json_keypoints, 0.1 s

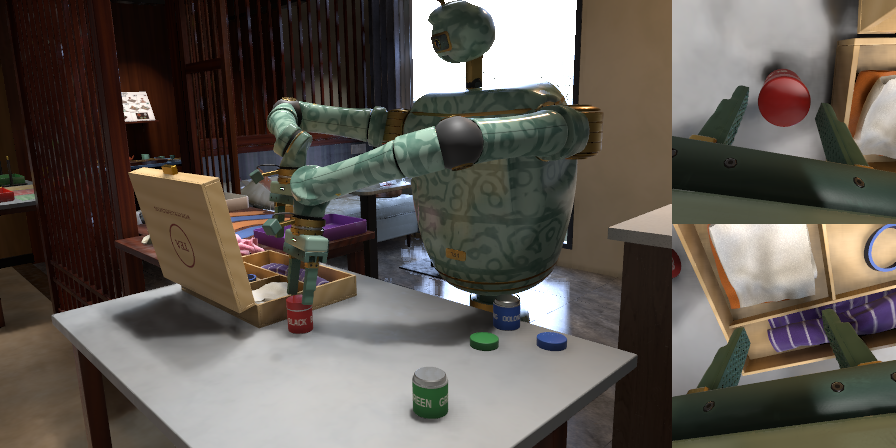R 474 -225 149, 14 1 -99, -1 -100 -1, 72. L 575 -46 76, 19 -2 -98, -21 -98 -2, 67. Base. Camera 1170 835 437, -61 -77 -21, -78 63 -5
{"right": {"points": [457.3, -226.5, 268.1, 474.0, -179.2, 149.7, 473.2, -271.3, 148.6]}, "left": {"points": [552.8, -43.0, 193.9, 566.0, -88.1, 75.3, 584.5, -3.4, 76.8]}, "base": [0.0, 0.0, 0.000]}

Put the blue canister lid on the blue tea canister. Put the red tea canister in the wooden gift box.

{"right": {"points": [460.3, -221.8, 268.1, 477.7, -175.1, 149.6, 475.9, -267.3, 148.9]}, "left": {"points": [547.7, -33.5, 219.7, 559.3, -80.1, 101.1, 577.8, 6.5, 102.0]}, "base": [-0.1, 0.0, 0.000]}
